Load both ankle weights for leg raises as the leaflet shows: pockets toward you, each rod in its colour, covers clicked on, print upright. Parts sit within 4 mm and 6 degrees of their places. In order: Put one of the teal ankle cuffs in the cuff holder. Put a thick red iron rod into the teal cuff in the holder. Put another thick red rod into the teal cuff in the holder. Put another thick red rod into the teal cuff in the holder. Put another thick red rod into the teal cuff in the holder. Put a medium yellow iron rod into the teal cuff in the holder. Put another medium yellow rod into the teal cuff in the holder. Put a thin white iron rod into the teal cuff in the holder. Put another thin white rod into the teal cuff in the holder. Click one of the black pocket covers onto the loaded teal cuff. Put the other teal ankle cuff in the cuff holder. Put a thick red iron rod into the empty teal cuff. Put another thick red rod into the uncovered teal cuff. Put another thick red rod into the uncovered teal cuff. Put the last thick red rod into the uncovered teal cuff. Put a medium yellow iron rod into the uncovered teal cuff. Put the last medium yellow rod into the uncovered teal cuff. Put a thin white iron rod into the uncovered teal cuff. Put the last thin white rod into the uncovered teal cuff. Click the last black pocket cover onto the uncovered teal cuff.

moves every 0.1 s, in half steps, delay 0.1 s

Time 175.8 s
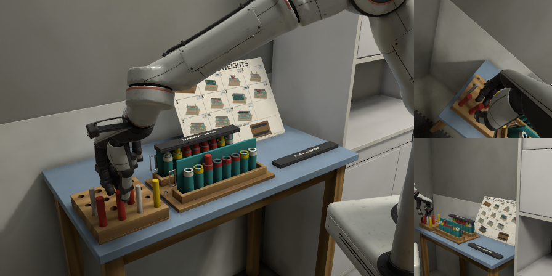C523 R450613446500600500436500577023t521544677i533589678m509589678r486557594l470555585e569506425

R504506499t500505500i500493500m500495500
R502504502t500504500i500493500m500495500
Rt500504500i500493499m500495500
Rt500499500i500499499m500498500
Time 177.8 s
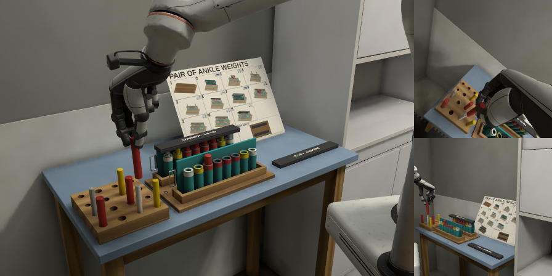C523 R463583456499600500436499577007t521552676i534579678m508581677r486560580l469559573e592494428

R584496565502500500500
R584498565
R584496563
R584498565502500500500
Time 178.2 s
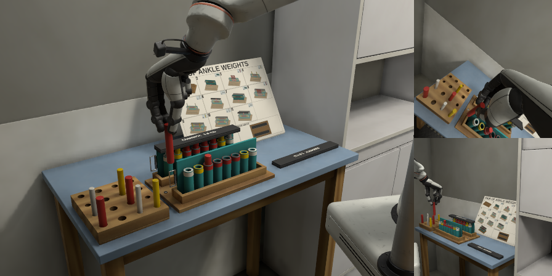C523 R481582471498600501436498577007t521552676i534579678m508581677r486561580l469559572e607491428

R582500563
R581502561
R577510560502502500500
R567518552
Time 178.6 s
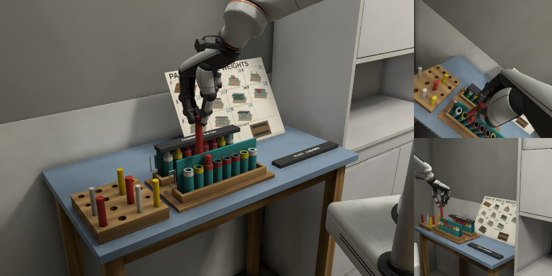C523 R497583483498600501436498577007t521552676i534579678m508581677r486561580l469559572e617490427

R544528533
R521532515
R507520503
hold
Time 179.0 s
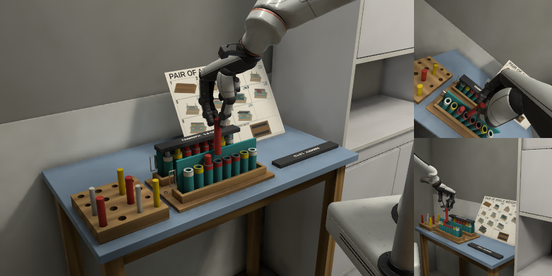C523 R507589491498600501436497577007t521552676i534579678m508581677r486561580l469559572e620490425

hold
hold
R502498500
R502502500
